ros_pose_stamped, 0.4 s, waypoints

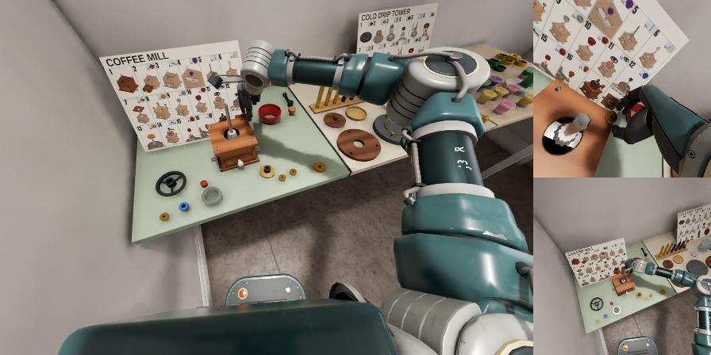R 645 23 120, -1 1 -100, 97 26 -1, 29, tips 15 25 125, 24 69 125, 6 69 125, -10 40 66, -21 39 59. Base. Camera 124 -9 514, 54 -3 -84, -7 -100 0
pose: {position: {x: 0.6445, y: 0.0226, z: 0.1198}, orientation: {x: -0.610, y: -0.792, z: -0.001, w: 0.007}}
gripper: {position: 0.0292}
thumb: {thumb_x: 0.0152, thumb_y: 0.0247, thumb_z: 0.1246}
index: {index_x: 0.0241, index_y: 0.0689, index_z: 0.1253}
middle: {middle_x: 0.0060, middle_y: 0.0690, middle_z: 0.1252}
ring: {ring_x: -0.0097, ring_y: 0.0402, ring_z: 0.0657}
little: {little_x: -0.0212, little_y: 0.0388, little_z: 0.0594}
base: {forward: 0.0000, left: 0.0000, turn_left: 0.000}

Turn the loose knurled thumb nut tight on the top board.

pose: {position: {x: 0.6207, y: 0.0504, z: 0.1200}, orientation: {x: -0.610, y: -0.793, z: 0.000, w: 0.005}}
gripper: {position: 0.0288}
thumb: {thumb_x: 0.0151, thumb_y: 0.0249, thumb_z: 0.1242}
index: {index_x: 0.0233, index_y: 0.0690, index_z: 0.1255}
middle: {middle_x: 0.0059, middle_y: 0.0681, middle_z: 0.1253}
ring: {ring_x: -0.0097, ring_y: 0.0402, ring_z: 0.0656}
little: {little_x: -0.0209, little_y: 0.0388, little_z: 0.0589}
base: {forward: -0.0001, left: 0.0000, turn_left: 0.001}
